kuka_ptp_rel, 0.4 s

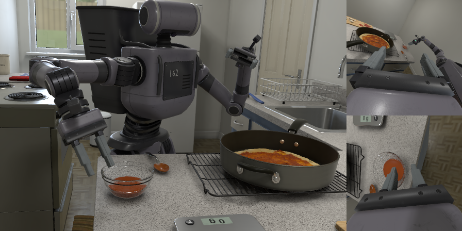R joints 76 101 -76 76 -71 64 -2, 377 -673 988, 52 5 -85, -37 -89 -28, 38. L joints 41 27 -5 132 -89 70 15, 370 85 1205, 27 -96 -7, -90 -27 34, 94. Torso joints 365. Camera 907 -1187 1280, -54 81 -23, 83 56 5

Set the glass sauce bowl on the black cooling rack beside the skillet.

R: PTP_REL {A1 -1.47, A2 -1.69, A3 -2.21, A4 -0.78, A5 0.98, A6 -3.70, A7 -0.43}
L: PTP_REL {A1 -0.03, A2 0.03, A3 0.06, A4 0.07, A5 0.04, A6 0.00, A7 0.03}
